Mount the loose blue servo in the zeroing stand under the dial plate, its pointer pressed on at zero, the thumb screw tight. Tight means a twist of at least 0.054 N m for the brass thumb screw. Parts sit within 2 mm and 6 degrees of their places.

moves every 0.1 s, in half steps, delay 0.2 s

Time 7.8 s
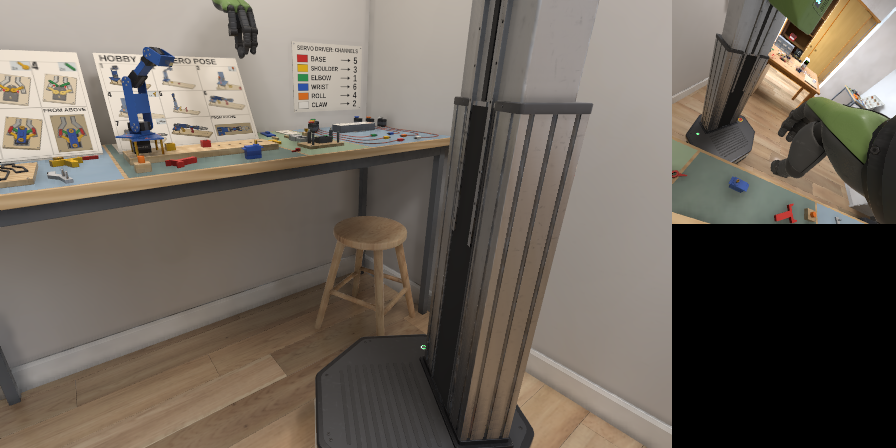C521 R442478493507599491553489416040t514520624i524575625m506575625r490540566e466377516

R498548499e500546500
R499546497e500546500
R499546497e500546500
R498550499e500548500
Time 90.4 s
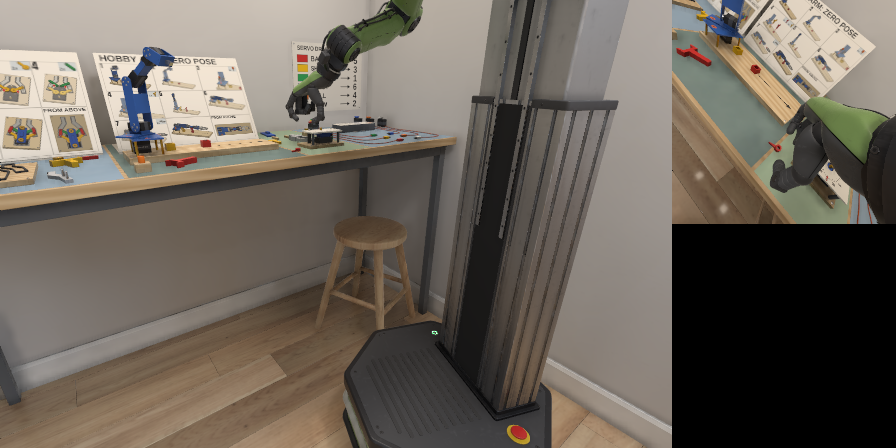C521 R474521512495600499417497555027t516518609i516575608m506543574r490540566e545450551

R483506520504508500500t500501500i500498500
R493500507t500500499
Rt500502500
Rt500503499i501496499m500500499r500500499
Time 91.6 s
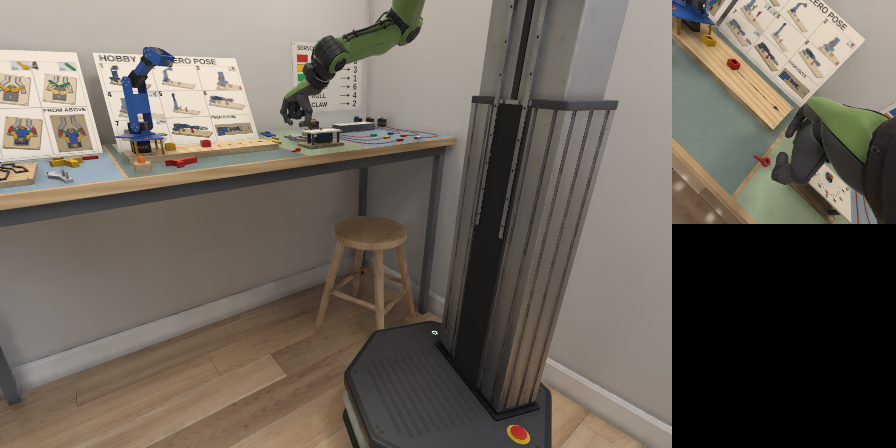C521 R468525520494600505423493563016t517526606i517568608m506544575r490540566e544455548

R502514501498500499500
R503530502498502496500
R504550505496502495500
R502558504494502494500
R501558503494500494500
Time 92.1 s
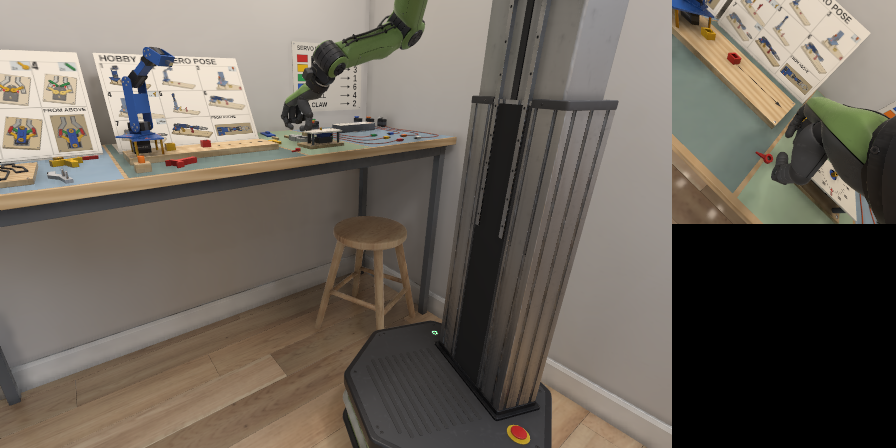C521 R468529520496600503423495564016t517526606i517568608m506544575r490540566e546458546

R500548500496500495500
R500534500498498496500
R500524500
hold
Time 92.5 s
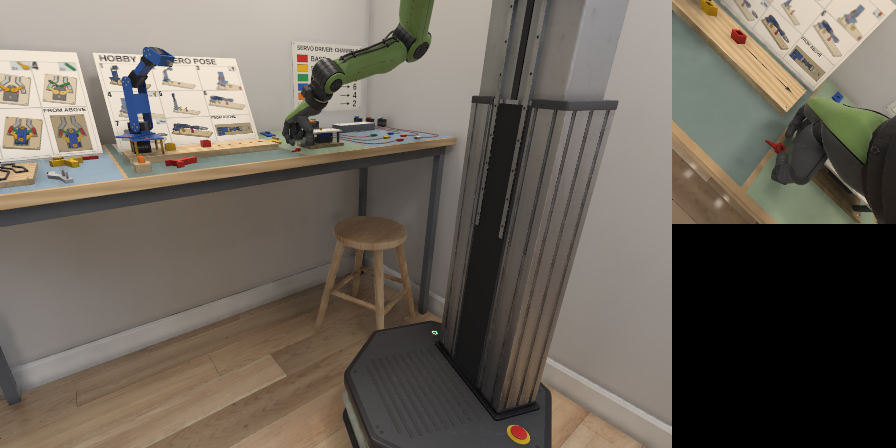C521 R469540520500600500423500564016t517526606i517568608m506544575r490540566e550467540

R500504500
R500500500500500500500
R500500500
Rt501504500i500496500
Rt501505500i501495500
R501498503i501495500
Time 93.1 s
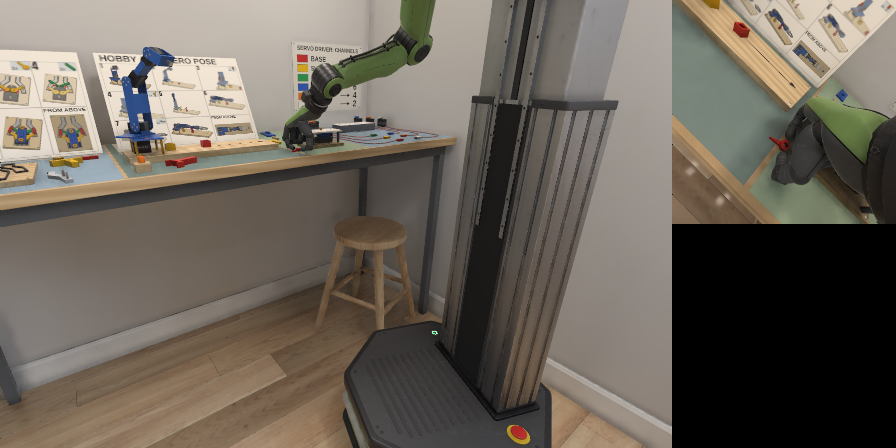C521 R469543520501600499423501563015t517526606i517568608m506544575r490540566e550469538

Ri500495500
Rt500501500i500495500
Rt500502500i500495500
Rt500503500i501495500
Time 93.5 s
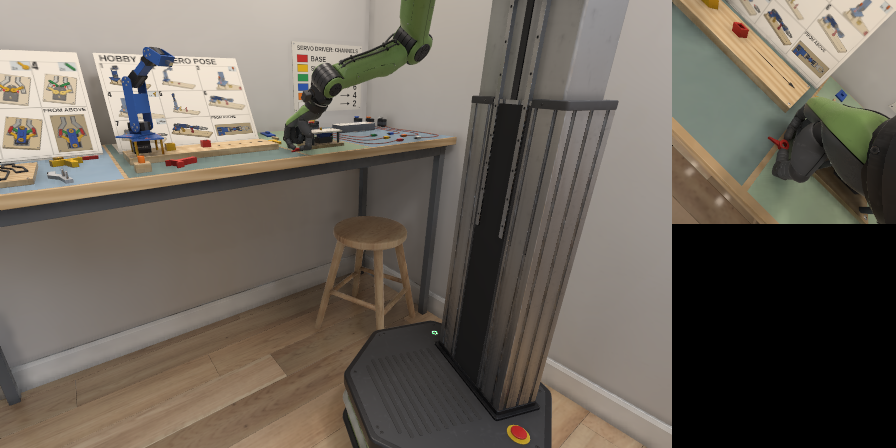C521 R469542521501600499423501563007t518531606i518562608m506543575r490540566e550468538

Rt500499500i500499500
Rt500501499i500498498m500500498r500500498
Rt501504498i501496497m500500497r500500497
Rm500500497r500500497
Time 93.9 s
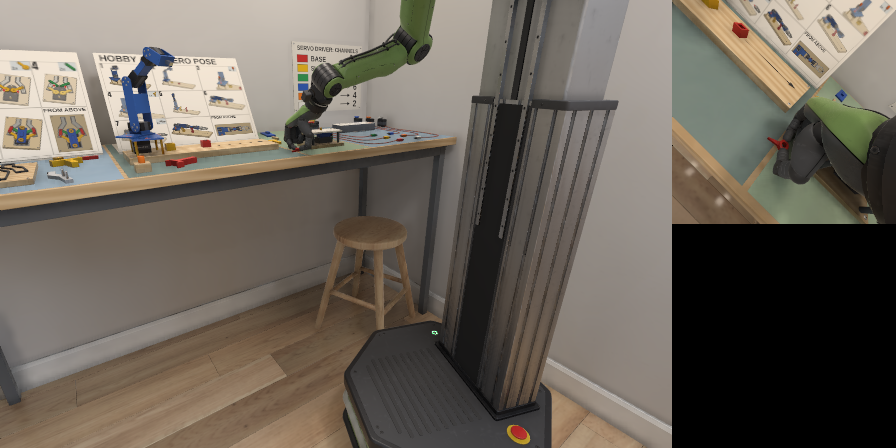C521 R469542521501600499423501563006t517531607i518559609m506543574r490540566e550468538

Rt501505498i501495498m500500497r500500497
Rt500504498m500500497r500500497
Rm500500497r500500497
Rt500502499i501496498m500500497r500500497
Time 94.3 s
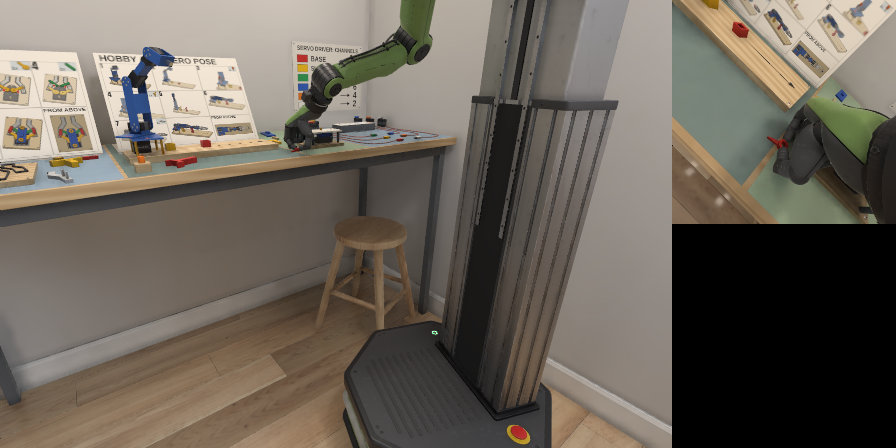C521 R469542521501600499423501563004t518533606i519559608m506544570r490540562e550468538

R498494499500500500500t499500500i500497499m500500497r500501498
R498488499502500501500
R500480500501500503500m500501500r500501500
R500474500501500503500t500501499m500500501r500501501
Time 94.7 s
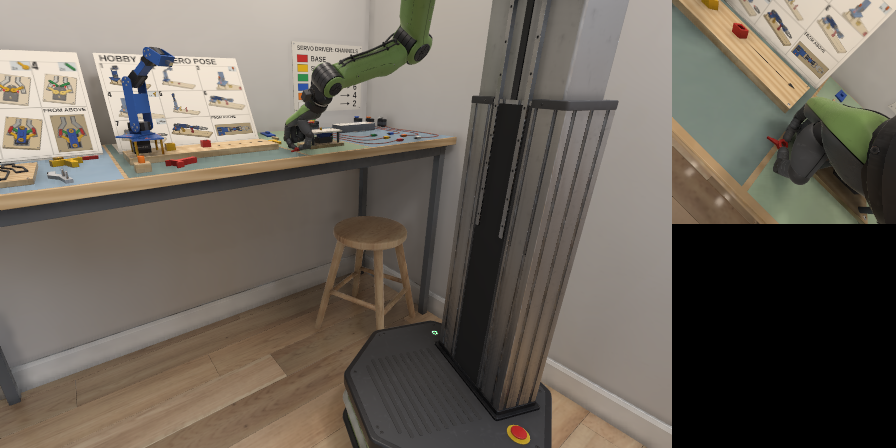C521 R469542521501600500423501563004t518533606i518559608m506544567r490541559e550468538

R500462500502502504500
R500448500504500505500
R502432501505498508500
R502424501505498510500
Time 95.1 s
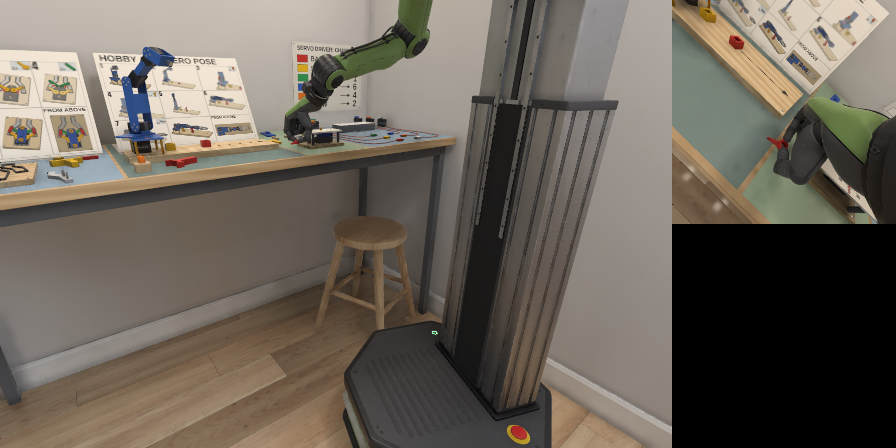C521 R469535521498600501423498564004t518532606i518559608m506544567r490542560e549464542

R501434498504498509500
R502454497501496506500t501502499i501496498
R501478498501498503500r500500499
R501492498t500501499i501497498
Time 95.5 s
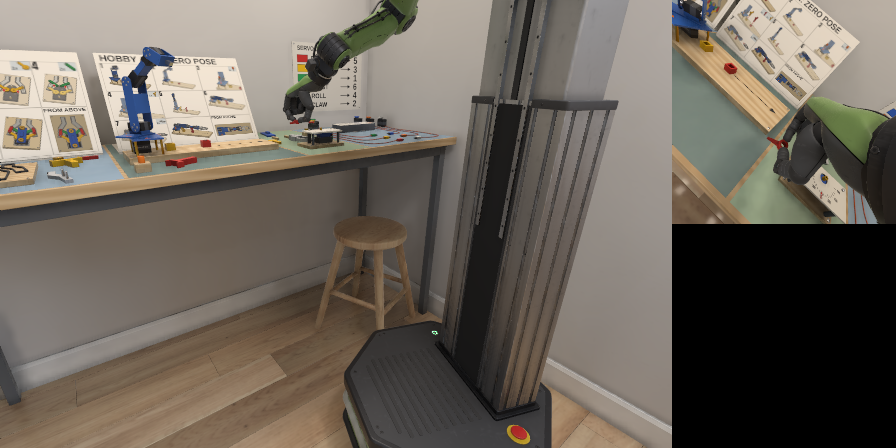C521 R468521521491600504422491562004t518533606i518559608m506544567r490542560e541447552

hold
Ri500497499r500500501
B499500501
B492500511
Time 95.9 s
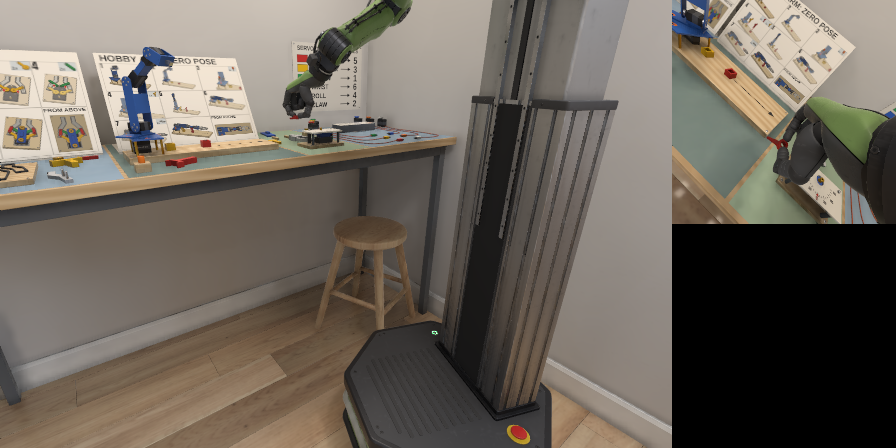C521 R469519521490599504422490562004t518533606i519559608m506544567r490542559e537442554

B481500528
R503500499 B470499546
B466498554
R501498498 B470498549
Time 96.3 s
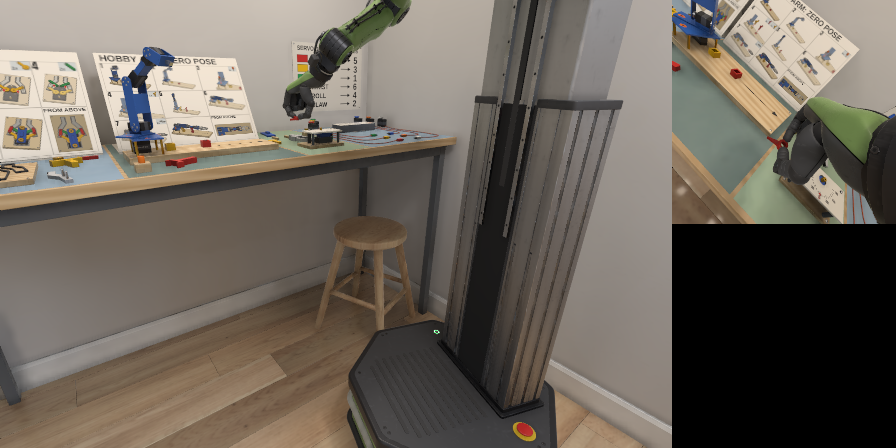C521 R469520518491600504420490559004t518533606i518559608m506544567r490542560e537442554

B481499530
R494502500
R496502502
hold
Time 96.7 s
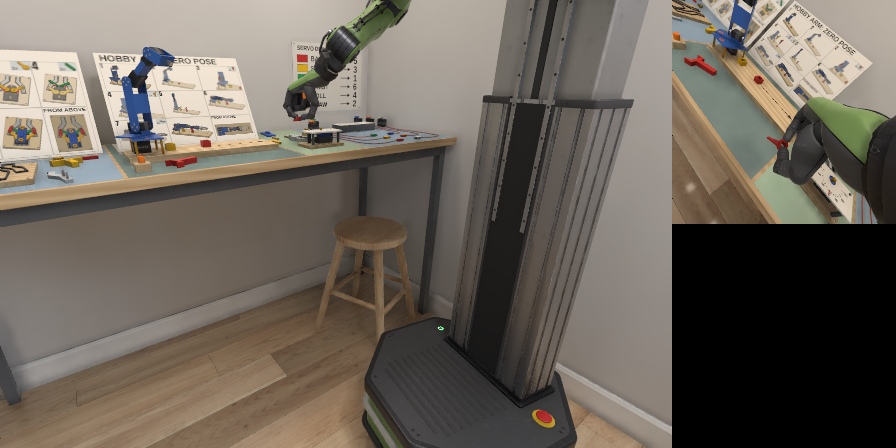C521 R471519509490599502413490549004t518533606i518559608m506544567r490542560e534443552

hold
hold
hold
hold
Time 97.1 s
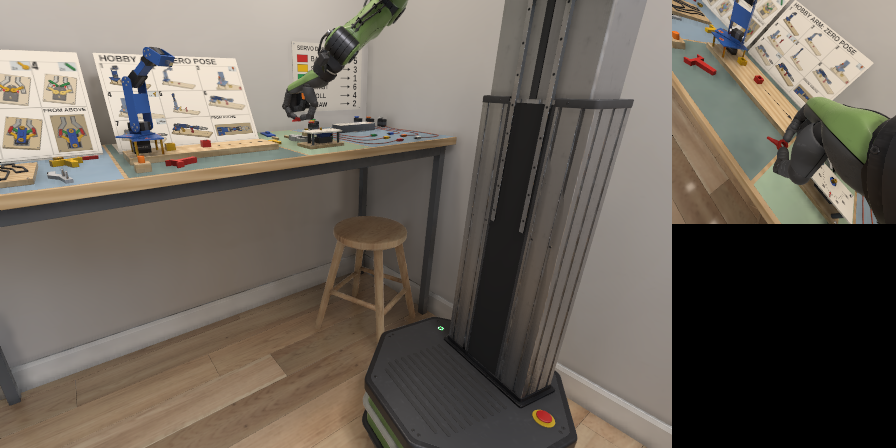C521 R471520509490599502413490549004t518533606i518559608m506544567r490542560e534442553

hold
R500494500
R500482500e500482500
R500464500e503468500
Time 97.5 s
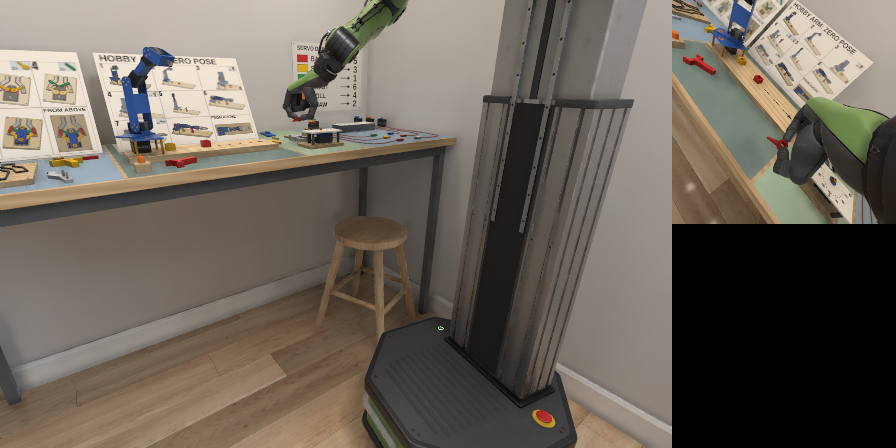C521 R471520509490599502414490549004t518533606i518559608m506544567r490542560e534442553

R500450500e500452500
R500446500e490442502
R500448500e493446502
R498458499e507464498
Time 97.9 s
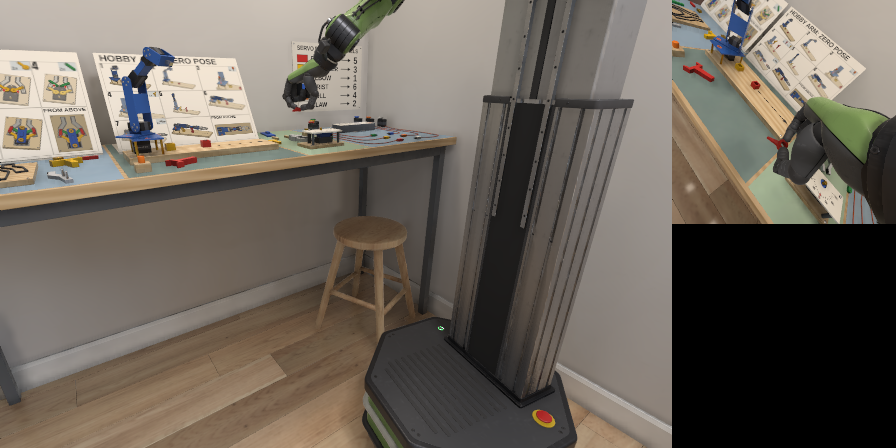C521 R471512509490599502413490549004t518533606i518559608m506544567r490542560e533435553

R500474500e510482498
hold
hold
hold
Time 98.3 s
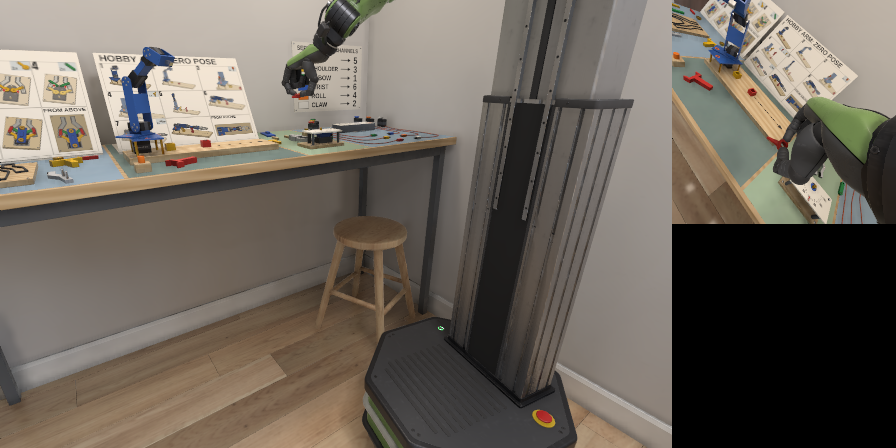C521 R471504510490599502414490549004t518533606i518559608m506544567r490542560e534427553

R492516503498488499500
R485534508495476496500
R478552516494464492500
R477558523491456492500i501496498
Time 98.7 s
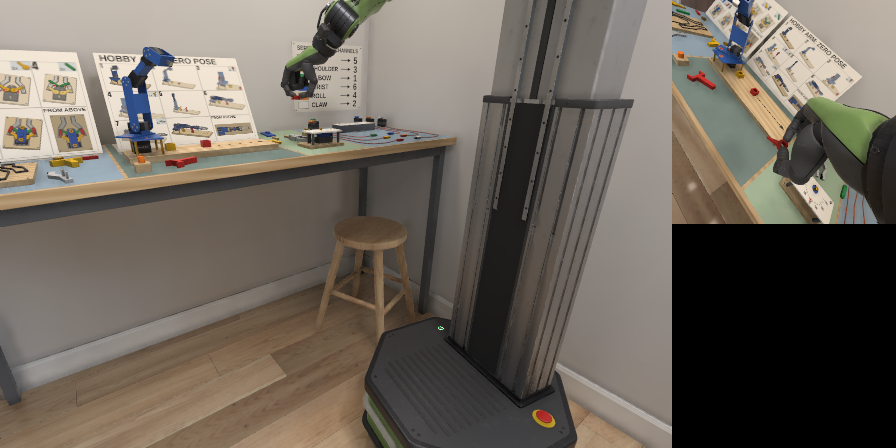C521 R470507510491600501411492545004t518533606i518559608m506544567r490542560e534426553

R482558530489452491500t500502499i501495497r500500499
R488550535489450491500m500501499
R498540538488450492500t500503499i501495497m500501498r500500498
R506530542488450492500m500501498r500501498
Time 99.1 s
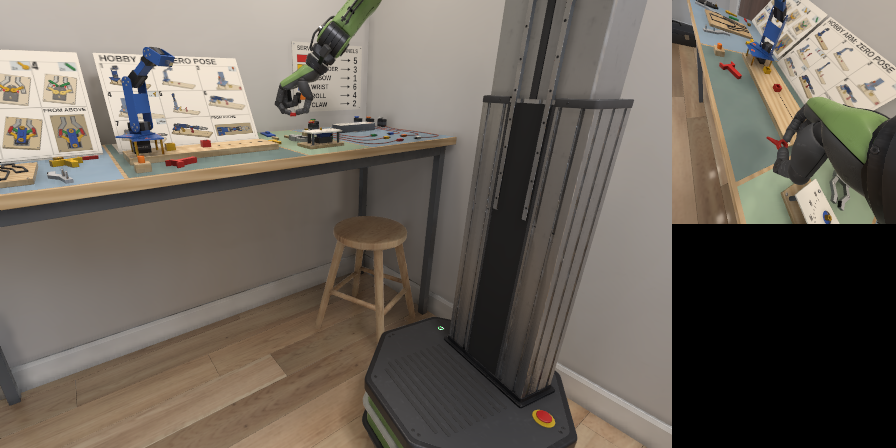C521 R467518515498600493401499516003t518533606i518558608m506544567r490542560e531422554

R513520546485452493500m500500497r500501498
R518508550485452493500i501495497m500500498r500501498
R525496554485452493500
R531484556484452494500
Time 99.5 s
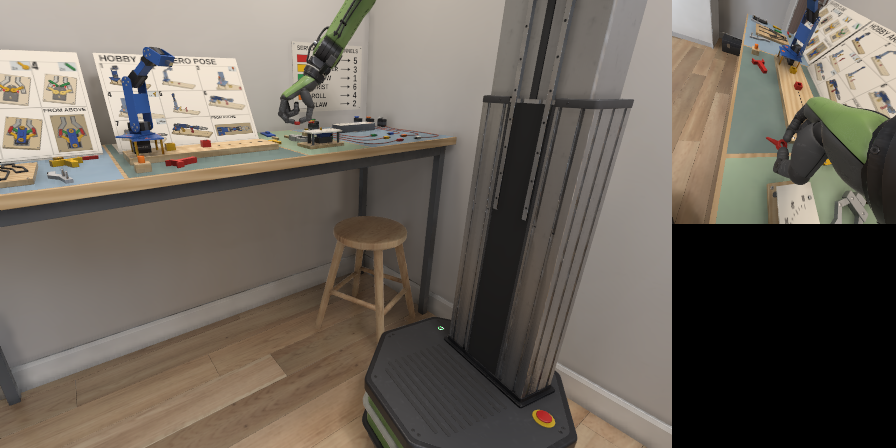C521 R469524524507599485402504480004t518533607i518558608m506545564r490543557e529418554

R537474558484452494500
R541466560484452497500t500504498i501495498m500501499
R545474558493456502500
R546492553502466507500
